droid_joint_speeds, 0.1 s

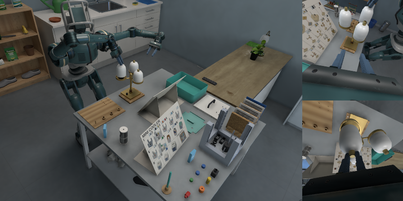R joints 132 -1 -102 99 106 -64 68, 380 131 342, 38 21 -90, -50 87 -1, 18. L joints 102 89 -96 73 -36 100 -89, 381 473 310, 13 -81 -57, -99 -16 0, 45. Torso joints 367. Base. Camera 1509 -851 1193, -49 60 -63, 74 67 8

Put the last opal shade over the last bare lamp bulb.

[-0.05, -0.05, -0.03, 0.01, 0.00, -0.01, 0.02, 1.00, 0.00, 0.00, 0.00, 0.00, 0.00, 0.00, 0.00, 0.59, 0.000, 0.000, 0.000, 0.00]
